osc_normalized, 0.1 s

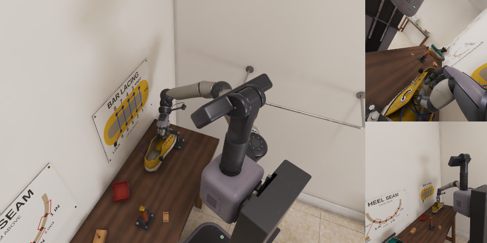R 474 -97 121, -25 13 -96, -40 89 23, 5, tips 14 27 91, 15 52 92, 5 36 62, -8 34 56. Base. Camera -161 426 1098, 48 -49 -73, -71 -71 0

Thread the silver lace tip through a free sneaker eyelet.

[-0.011, -0.006, -0.002, 0.005, -0.034, 0.009, 0.88, 0.000, 0.000, 0.000, 0.000, 0.000, 0.000, 0.000, 0.000, 0.000, 0.000, 0.000, 0.000, 0.000, 0.000, 0.000]
